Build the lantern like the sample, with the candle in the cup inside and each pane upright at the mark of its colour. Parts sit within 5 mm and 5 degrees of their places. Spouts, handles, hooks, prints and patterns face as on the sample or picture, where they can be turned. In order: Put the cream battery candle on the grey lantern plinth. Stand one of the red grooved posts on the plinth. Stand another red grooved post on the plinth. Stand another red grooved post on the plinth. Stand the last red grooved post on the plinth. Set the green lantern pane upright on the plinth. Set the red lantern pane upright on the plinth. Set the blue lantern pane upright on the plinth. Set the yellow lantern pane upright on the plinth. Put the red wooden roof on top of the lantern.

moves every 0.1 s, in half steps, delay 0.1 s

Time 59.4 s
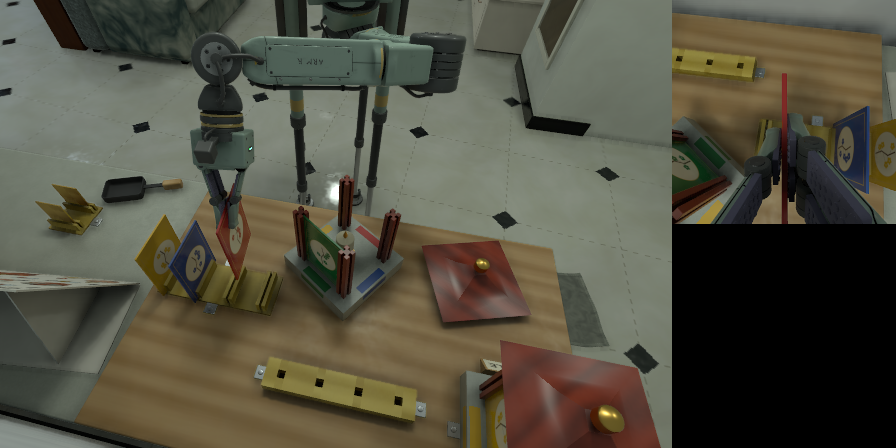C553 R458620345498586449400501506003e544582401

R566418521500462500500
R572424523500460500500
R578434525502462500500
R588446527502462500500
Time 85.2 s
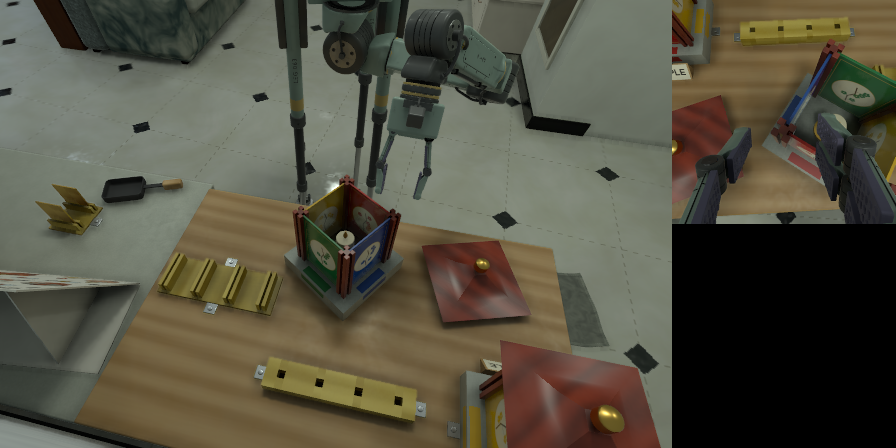C553 R533619361489586450403501523056e594616445

R570522489500460500500
R566528489500462500500e506512518
R564534489500462500500
R560538489500462498500
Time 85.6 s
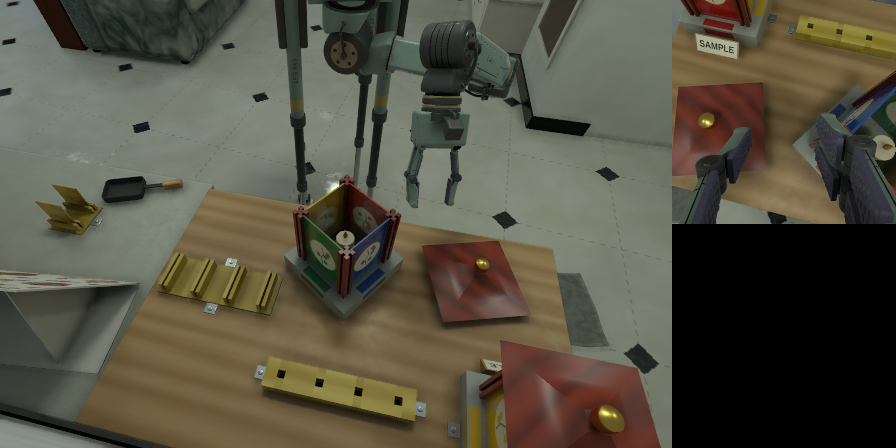C553 R547623359503586448400500494056e596617450

R556542491500462498500
R552546491500460500500
R550550491500460500500
R550550491500462500500
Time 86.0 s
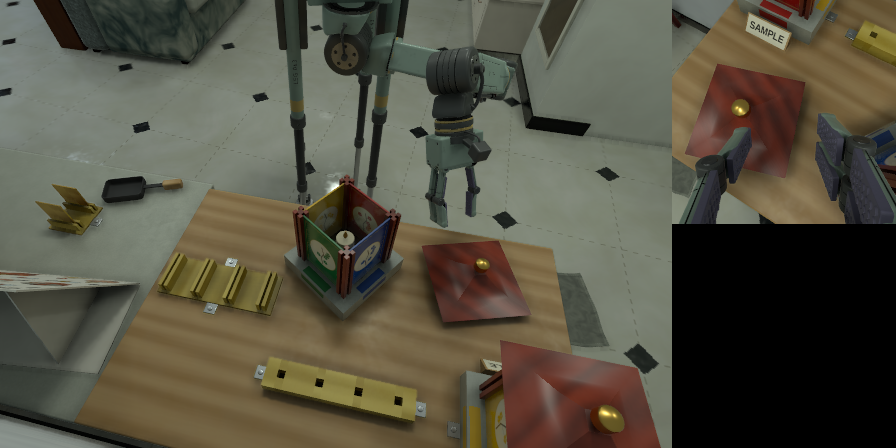C553 R558631357516586451405500470056e597619453

R552556491500464500500
R552560489500468500500
R544554487500480500500
R530542488500492500500
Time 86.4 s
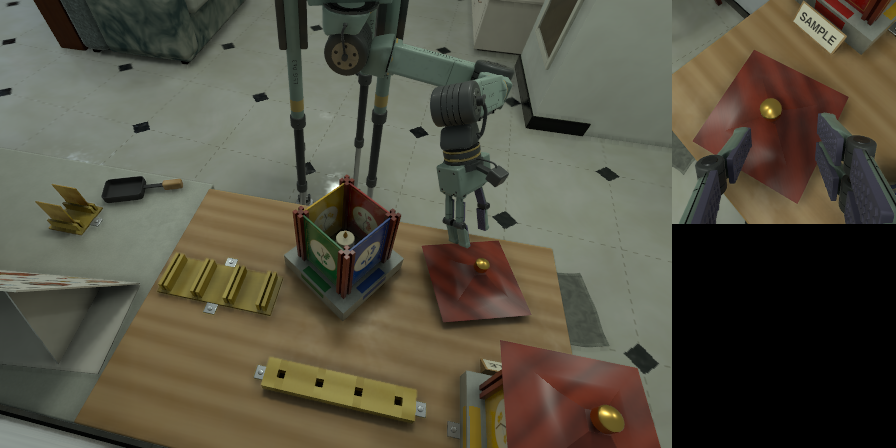C553 R571644355529586458418500442056e596624453

R514522492
hold
hold
hold
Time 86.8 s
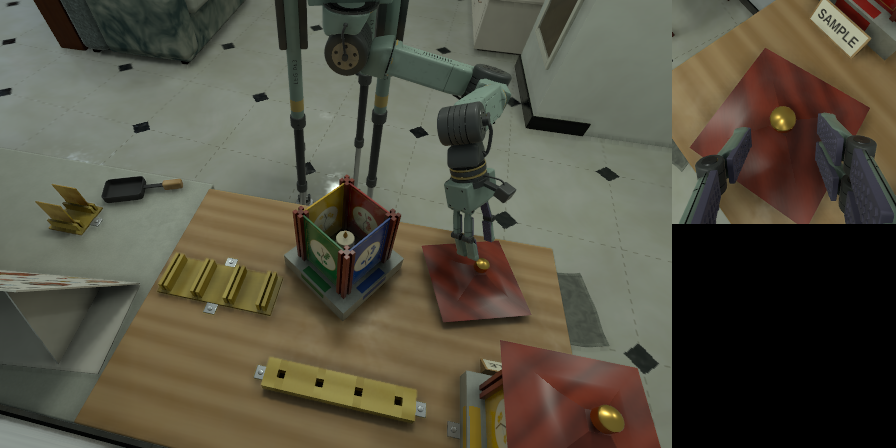C553 R575650353531586459420500439056e596626454

hold
R506512494500500498500
R510526488
R514538482
R516540480500500500460
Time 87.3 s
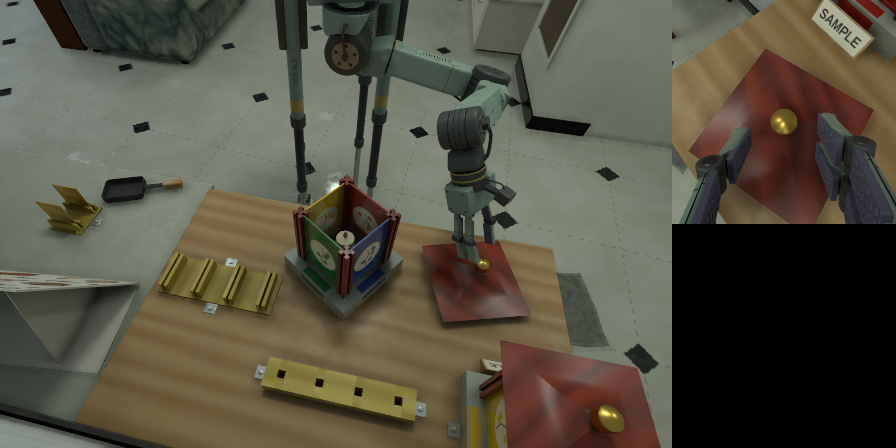C553 R576653352532586459420501439056e596627454

R512534484500500500460
R510526488498500500460
R504512494498500500460
R502504498500500500460
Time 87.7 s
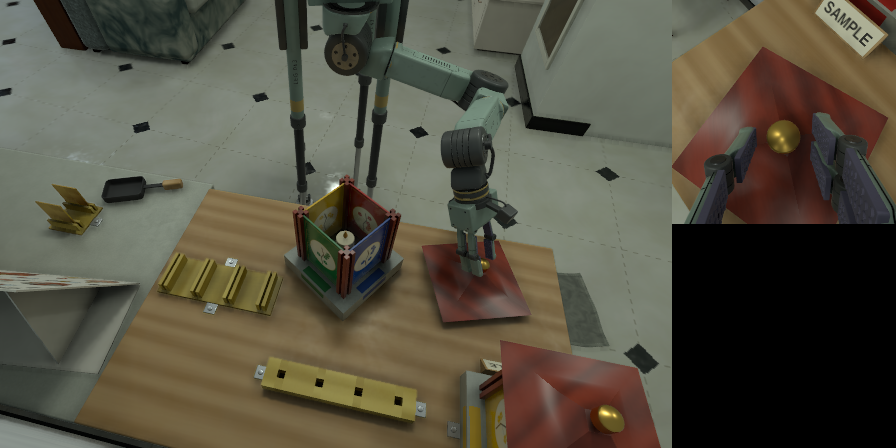C553 R579660348532586459420500439043e595631453

R500500500500500500465
hold
hold
hold
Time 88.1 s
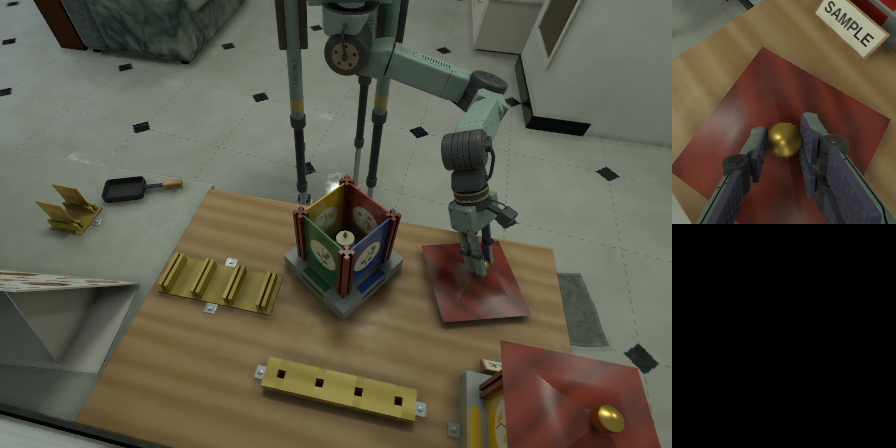C553 R579660348532585459420500439028e595631453

R500480500
R498458502
R486430502500502500500
R474410504500506500500
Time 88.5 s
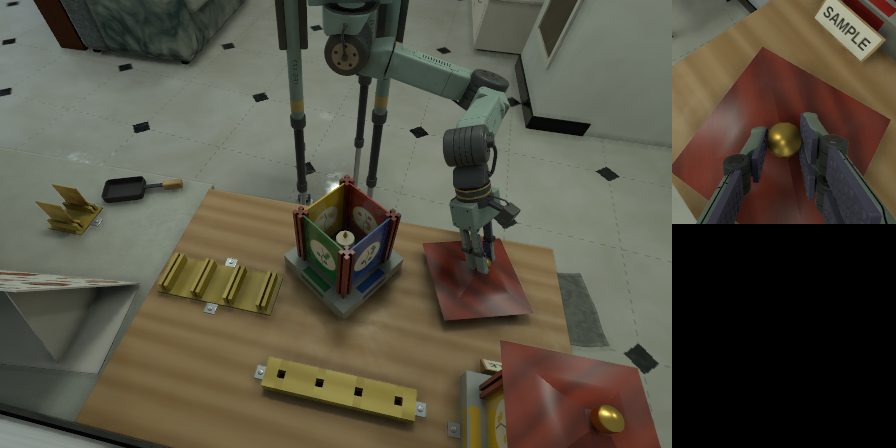C553 R579657348531586459420500439027e596629453

R462402504500516500500
R456402507500524500500e498458484
R454400507498530500500
R452402507498532500500
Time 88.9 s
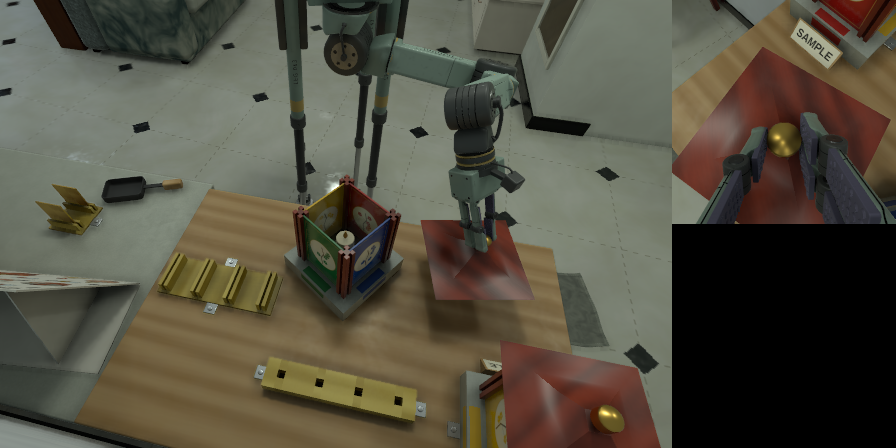C553 R572637349527586456415500448027e596619449

R452404507500532498500e498434496
R450404507500532498500e496424498
R444408509500532500500e492432494
R434414509500532502500e488450484
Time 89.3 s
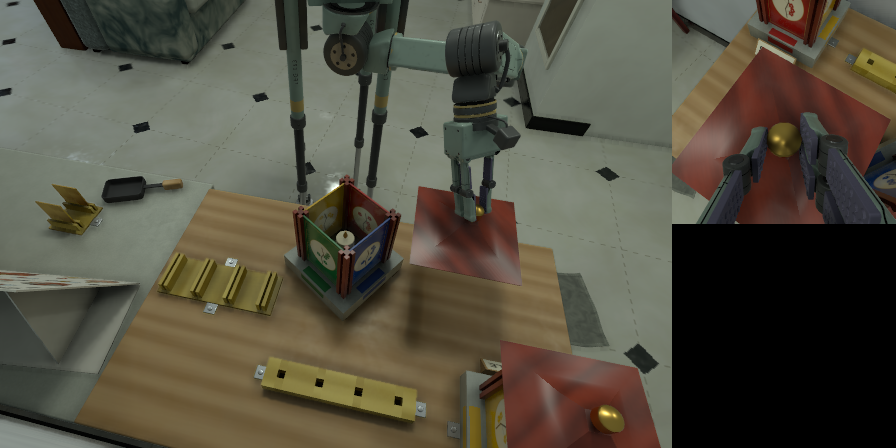C553 R561616350516586451405501470027e595606448

R422434511500530500500e486468476
R410452513498530500500
R400476517498532500500
R394496517500532500500
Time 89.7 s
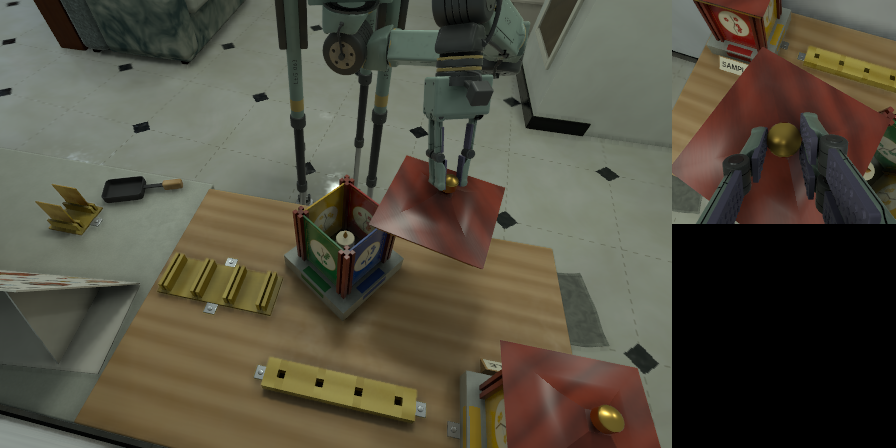C553 R545602353504586448400500492027e592598443

R392508517500532500500
R394512517500532502500
R402516517500526502500e475506458
R410522515500518500500e475508458
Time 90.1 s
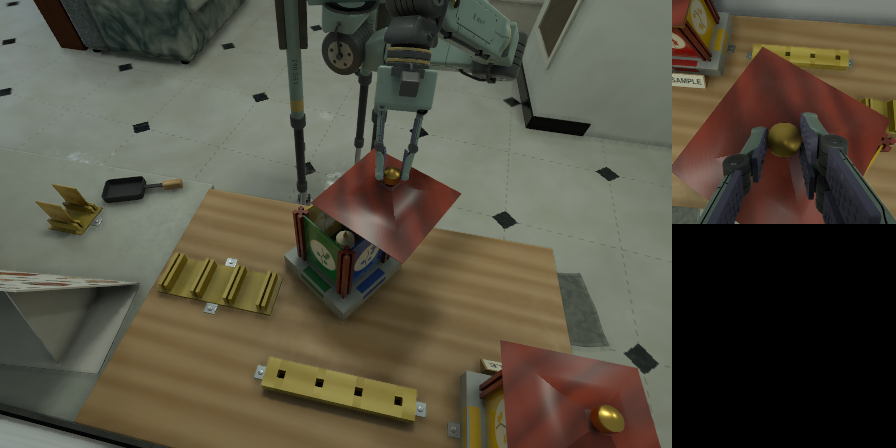C553 R522602356492585449401500516027e588597435

R434530511500510500500
R466532506
R488522502
hold
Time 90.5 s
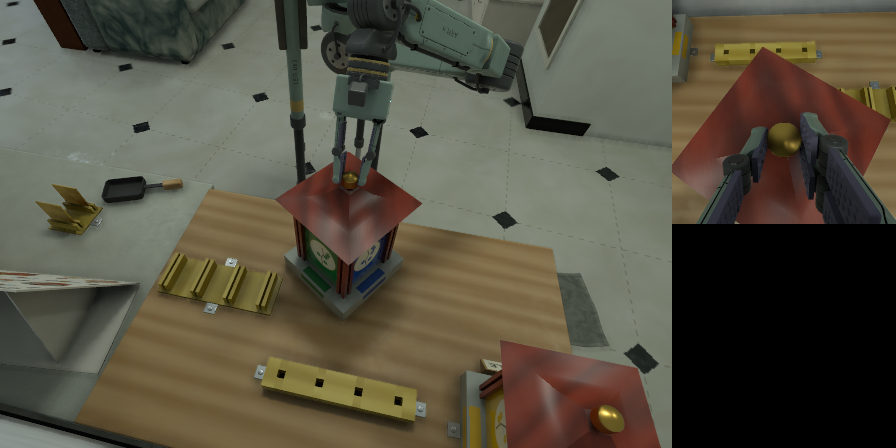C553 R508608358488586450403500525027e584599429

hold
hold
R502500502
R504502502
R504506502
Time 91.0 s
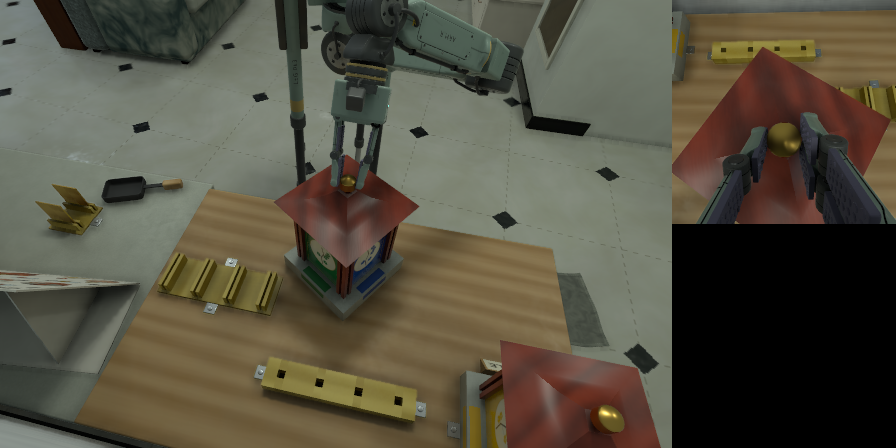C553 R507610358487586450403500525027e585600429

R502508500
R500508500
R500508500
R500508500
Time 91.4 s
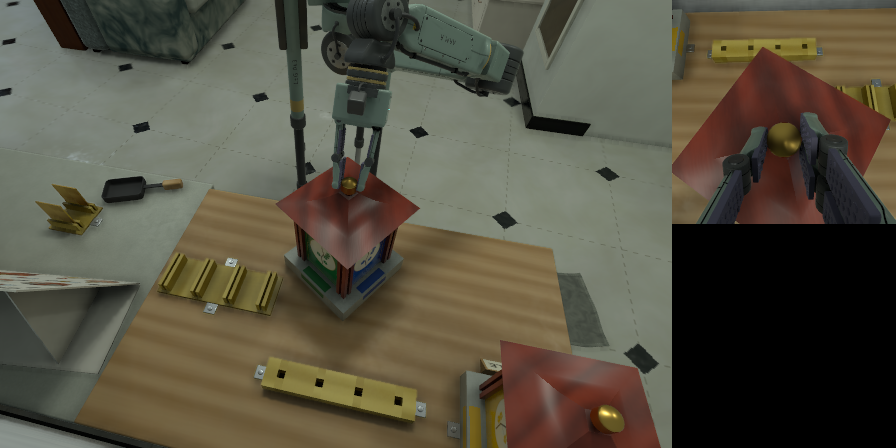C553 R508611358488586450403500524027e585601429

R500508500
R500508502
R500508502
R500508500
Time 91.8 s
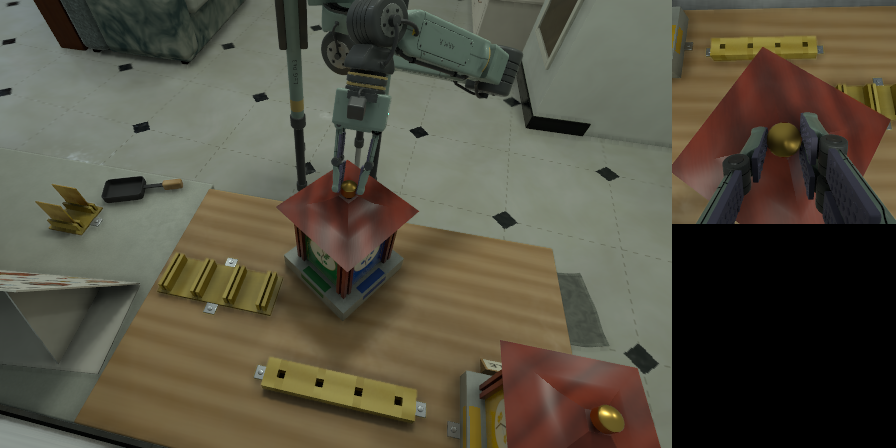C553 R508613358487586450403500524027e585602430

R500508500
R500506500
hold
hold
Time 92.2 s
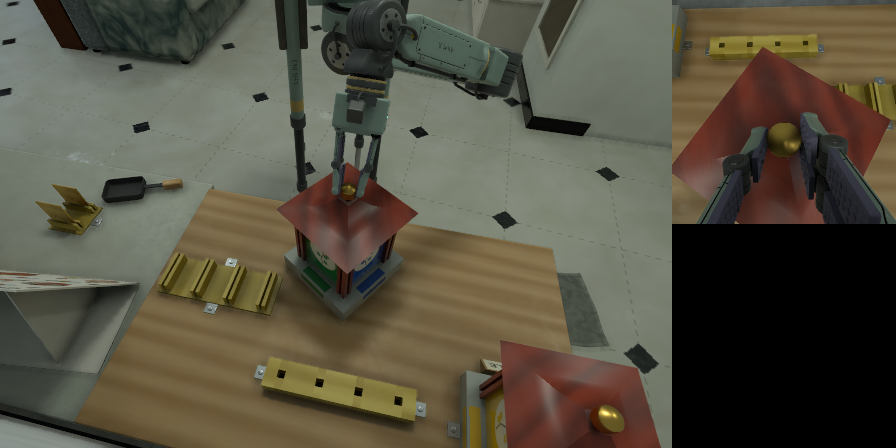C553 R508615358488585450403500524027e586603430

R500500500
hold
hold
hold
R500498500
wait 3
R500500500500500500519
R500502500
R500502502
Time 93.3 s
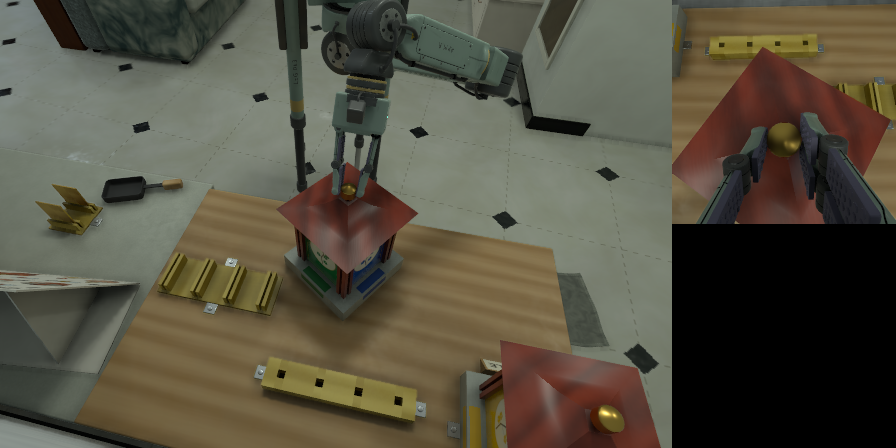C553 R508615358488586450403500524029e586603430

hold
hold
hold
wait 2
R500480502500500500540
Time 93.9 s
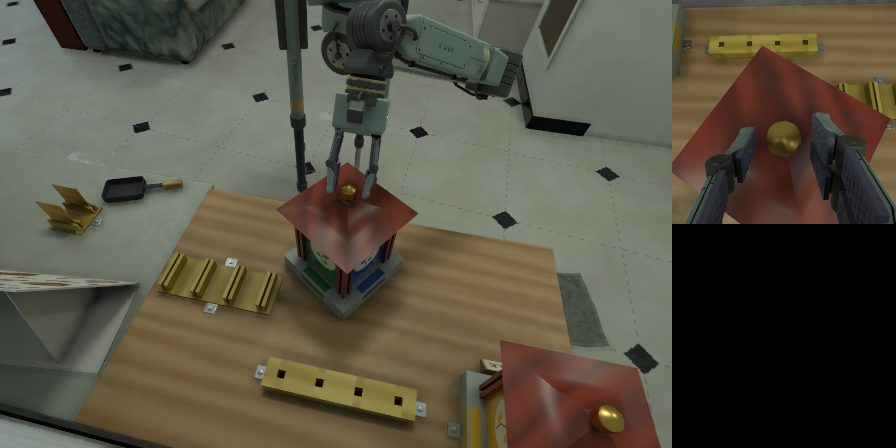C553 R508615358487586450403500524047e586603430

R502458506498500500540
R504430514496500500540
R504408520496500502540
R506396526496500502540
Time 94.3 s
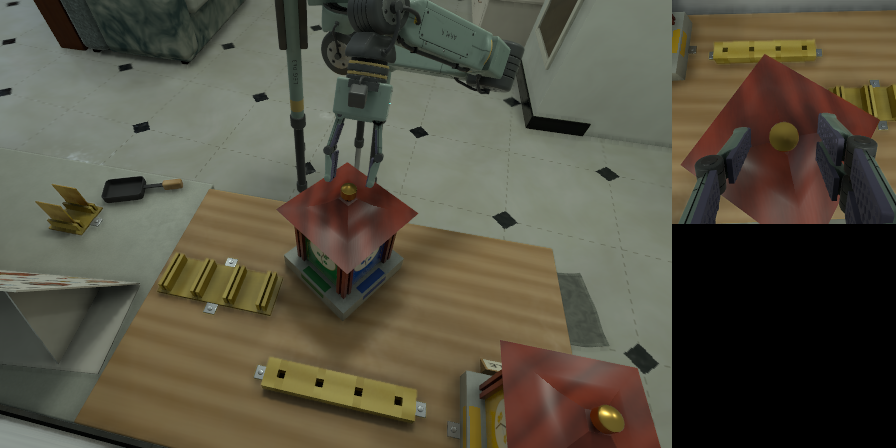C553 R508607360487585449403500524061e585598431

R506404528496500500540e496428530
R506422522496500500540e498434534
R504442516498500500533
R502472508
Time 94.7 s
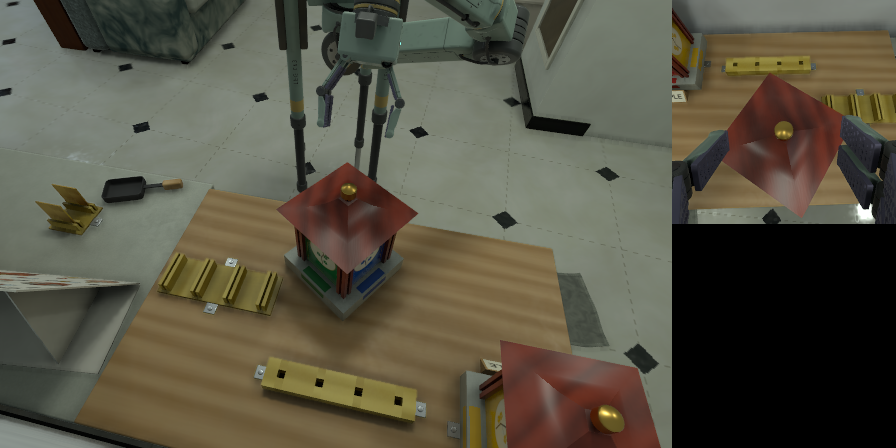C553 R509587365487583446403501524096e584585436

hold
hold
hold
hold
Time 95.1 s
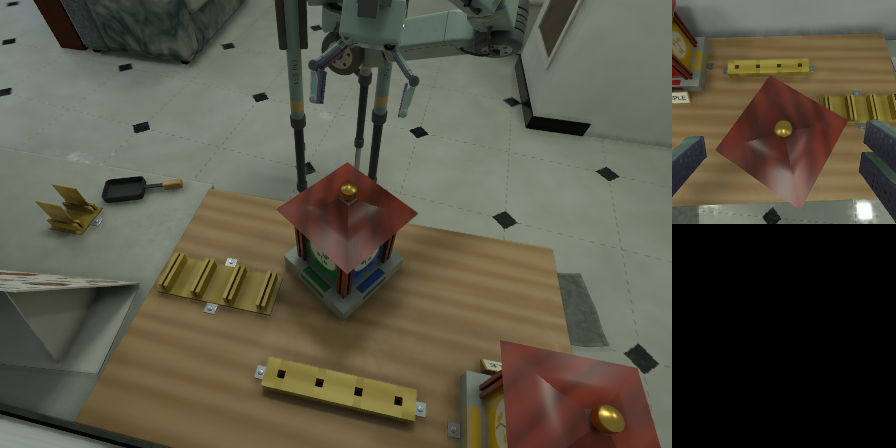C553 R510583366487583446403500525120e584583436

hold
hold
hold
hold
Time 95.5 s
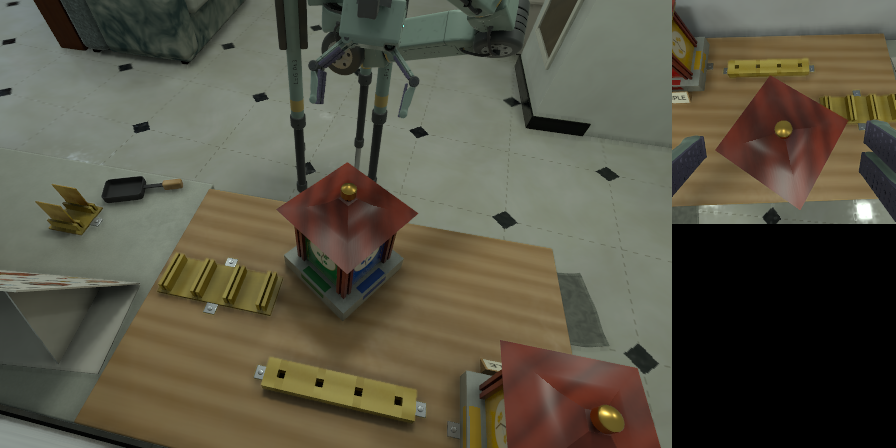C553 R510583366487583446403500525120e584583436

hold
hold
hold
hold
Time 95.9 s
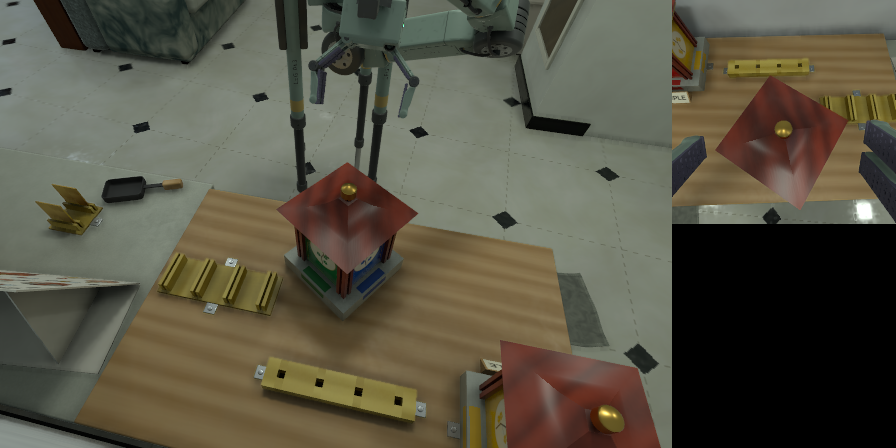C553 R510583366487583446403500525120e584583436

done
